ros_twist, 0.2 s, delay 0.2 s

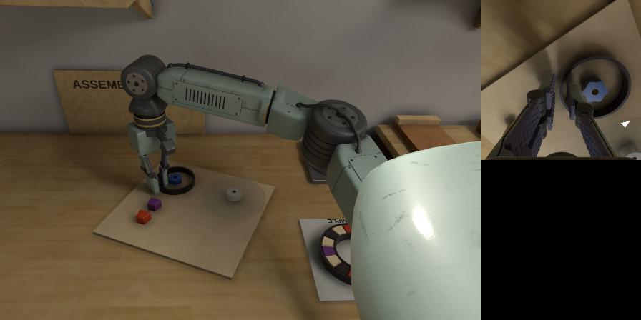R 697 406 36, 0 0 -100, 57 -82 0, 15. Base. Camera 44 261 543, 82 -5 -57, -4 -100 3

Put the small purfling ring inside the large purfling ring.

twist: {linear: {x: 0.001, y: 0.000, z: -0.002}, angular: {x: 0.00, y: 0.00, z: 0.00}}
gripper: {position: 0.000}
cmd_vel: {linear: {x: 0.000, y: 0.000}, angular: {z: 0.00}}
